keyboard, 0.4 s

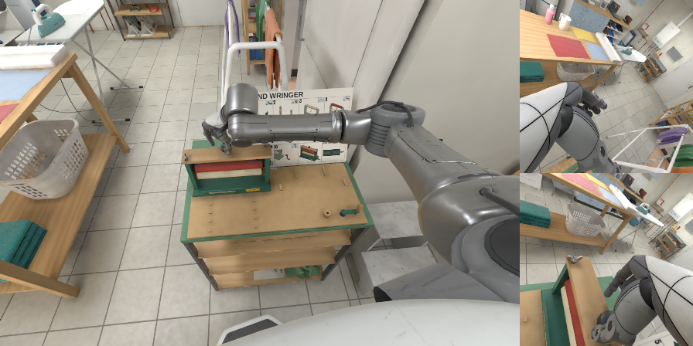R -134 538 533, 1 100 0, -77 1 64, 33, tips 13 15 134, 16 81 135, 7 47 80, -11 43 71. L -385 110 367, 48 39 79, 86 -37 -34, 104, tips 9 10 133, 25 -112 135, 6 -113 135, -11 -113 131. Base. Head -17 52. Camera 754, 0 79 62, 100 0 0

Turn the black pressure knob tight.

R> d39 f1 s16 x20 thumb 0 -2 1 L> a1 w1 B 1 0 0.1
